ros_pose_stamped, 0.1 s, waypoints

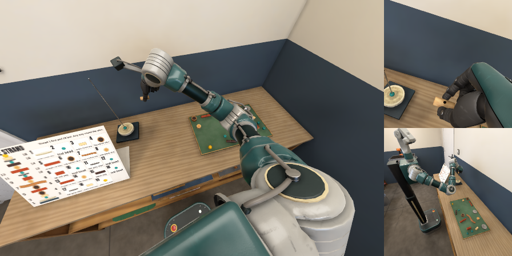R 588 -55 317, 10 36 -93, 96 -27 0, 3, tips 15 34 125, 16 60 126, 7 44 68, -10 41 61, -21 40 55. Base. Head -28 55. Camera 118 -37 687, 51 -27 -82, -46 -89 0
pose: {position: {x: 0.5877, y: -0.0551, z: 0.3171}, orientation: {x: -0.781, y: -0.594, z: -0.152, w: 0.117}}
gripper: {position: 0.0035}
thumb: {thumb_x: 0.0148, thumb_y: 0.0336, thumb_z: 0.1250}
index: {index_x: 0.0159, index_y: 0.0599, index_z: 0.1262}
middle: {middle_x: 0.0066, middle_y: 0.0442, middle_z: 0.0684}
ring: {ring_x: -0.0103, ring_y: 0.0408, ring_z: 0.0606}
little: {little_x: -0.0214, little_y: 0.0404, little_z: 0.0549}
base: {forward: 0.0000, left: 0.0000, turn_left: 0.000}
head: {pan: -0.481, tilt: 0.955}

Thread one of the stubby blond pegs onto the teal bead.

pose: {position: {x: 0.6221, y: -0.0052, z: 0.3714}, orientation: {x: -0.737, y: -0.647, z: -0.146, w: 0.128}}
gripper: {position: 0.0000}
thumb: {thumb_x: 0.0168, thumb_y: 0.0396, thumb_z: 0.1230}
index: {index_x: 0.0166, index_y: 0.0530, index_z: 0.1237}
middle: {middle_x: 0.0066, middle_y: 0.0441, middle_z: 0.0682}
ring: {ring_x: -0.0105, ring_y: 0.0411, ring_z: 0.0605}
little: {little_x: -0.0210, little_y: 0.0403, little_z: 0.0547}
base: {forward: 0.0002, left: 0.0005, turn_left: 0.000}
head: {pan: -0.480, tilt: 0.955}
